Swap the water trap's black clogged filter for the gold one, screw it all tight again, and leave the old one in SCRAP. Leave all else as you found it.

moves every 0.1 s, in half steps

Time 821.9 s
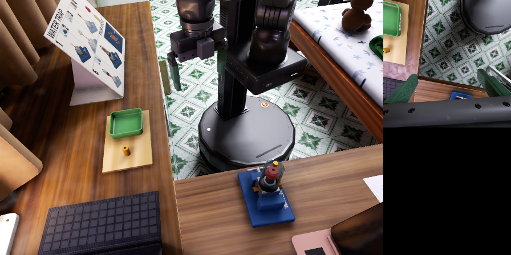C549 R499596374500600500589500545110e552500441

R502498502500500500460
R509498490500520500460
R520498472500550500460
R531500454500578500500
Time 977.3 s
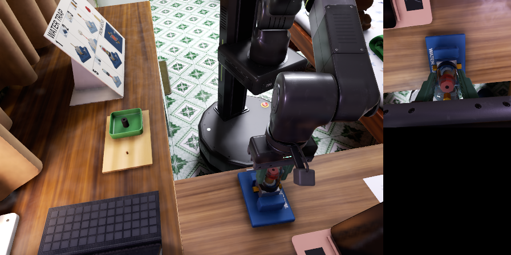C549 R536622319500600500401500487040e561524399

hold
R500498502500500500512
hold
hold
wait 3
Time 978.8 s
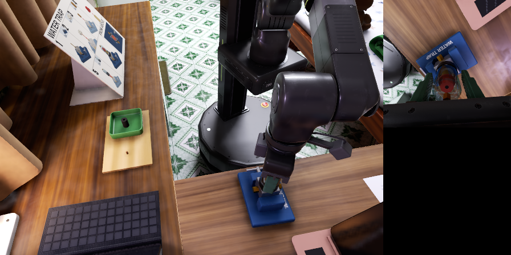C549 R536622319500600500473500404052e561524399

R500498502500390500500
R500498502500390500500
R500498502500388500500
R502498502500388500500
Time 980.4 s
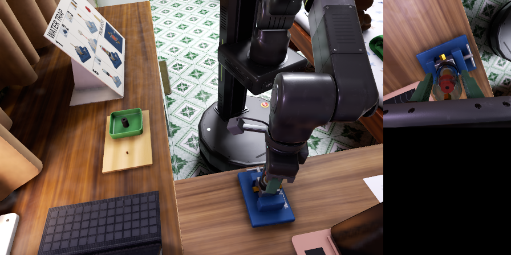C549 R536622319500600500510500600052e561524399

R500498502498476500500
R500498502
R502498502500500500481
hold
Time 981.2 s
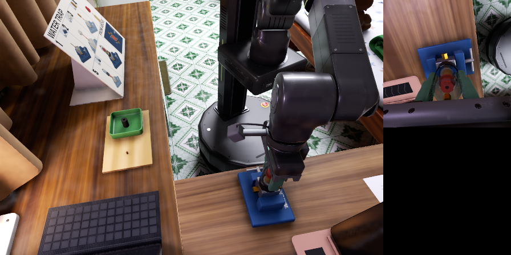C549 R536622319500600500499500600041e561524399

R500498502500508500500
R500498502500544500500
R500498502500584500490
R500498502500602500500
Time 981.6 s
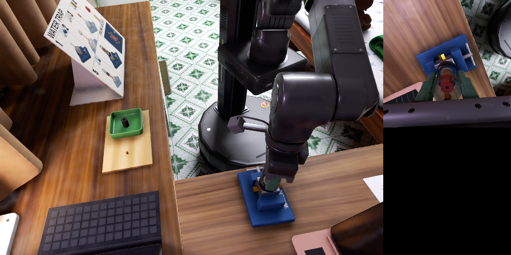C549 R536622319500600500522500598041e561524399

R500498502500604500500
R500498502500604500500
R500498502500606500500
R500498502500606500500
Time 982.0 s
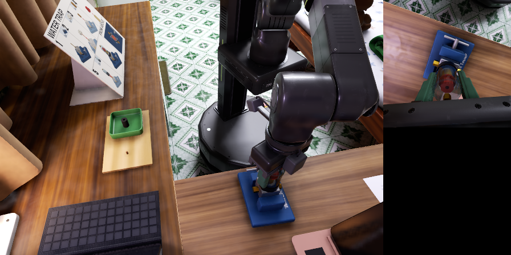C549 R536622319500600500589500545040e561524399

R500498502500606500500
R500498502500606500500
R500498502500604500500
R500498502500604500500
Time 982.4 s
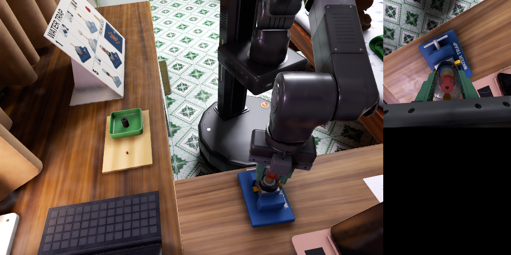C549 R536623319500600500595500468040e561524399

R500498502500606500500
R500498502500606500500
R500498502500604500500
R500498502500604500500
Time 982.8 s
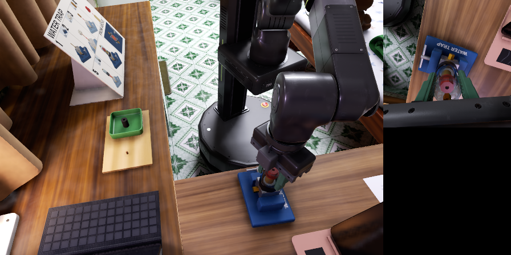C549 R536623319500600500544500410040e561524399

R500498502500606500500
R500498502500606498500
R500498502500602498500
R500498502500588498500
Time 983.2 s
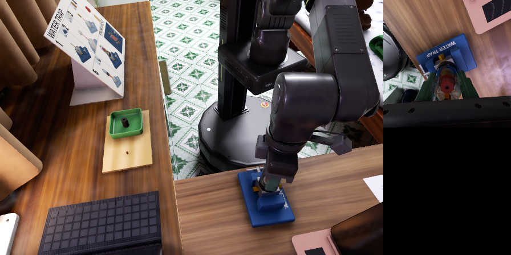C549 R536623319500600500467500405040e561524399

R500498502500572498500
R500498502500554498500
R500498502500540498500
R500498502500524498500
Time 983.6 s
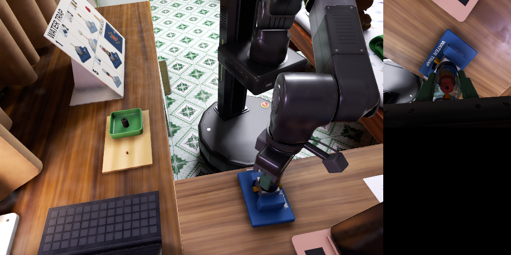C549 R536623319500600500434500425040e561524399

hold
R500498502500506500500
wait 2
R500498502500504500522
hold
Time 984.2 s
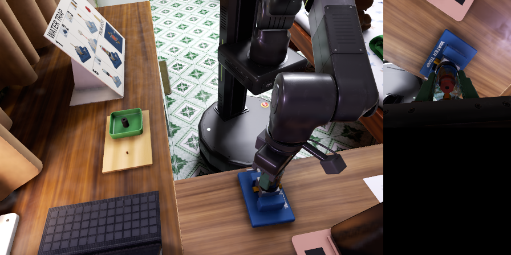C549 R536623319500600500430500429040e561524399

hold
hold
hold
hold
hold
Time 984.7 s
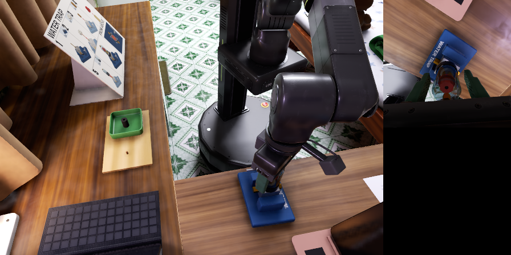C549 R536623319500600500429500430062e561524399

hold
R500478502
R500456502
R501428504
R501408504
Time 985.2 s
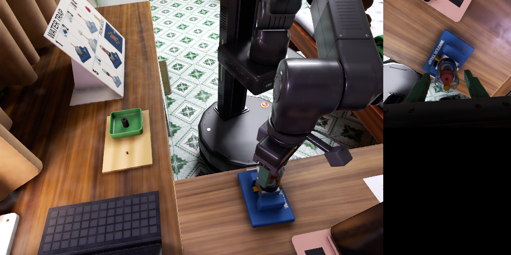C549 R536614319500600500428500430062e561522402

R502392510
R504390522
R510406545
R513432565
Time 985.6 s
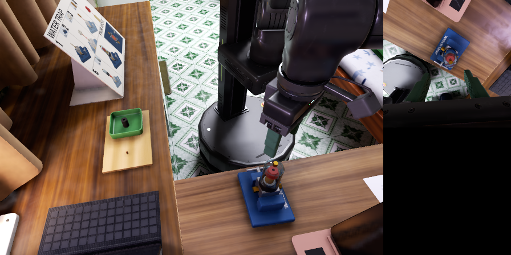C549 R536592324500600500428500430062e563514411

R511462563
R508486547
R504498526
hold
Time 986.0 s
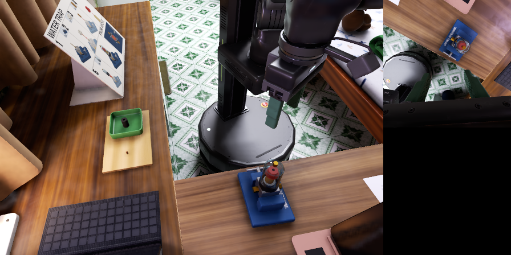C549 R538587334500600500428500430062e564508421

hold
R502498502
hold
hold
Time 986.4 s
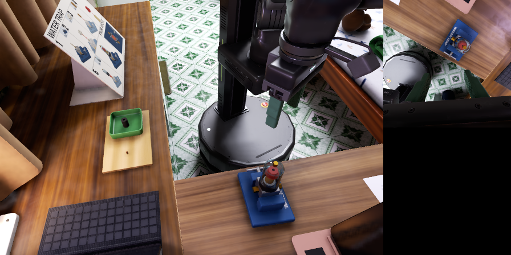C549 R538587334500600500428500430062e564508421

hold
hold
hold
hold
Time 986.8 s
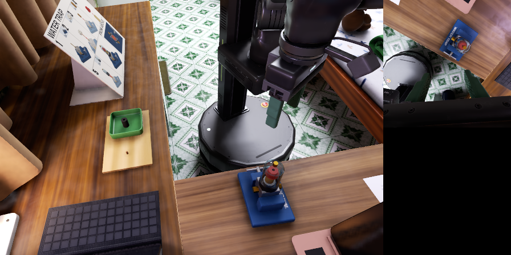C549 R538587334500600500428500430062e564508421

hold
hold
hold
hold
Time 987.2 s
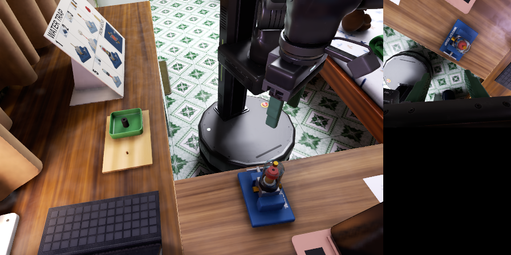C549 R538587334500600500428500430062e564508421

done
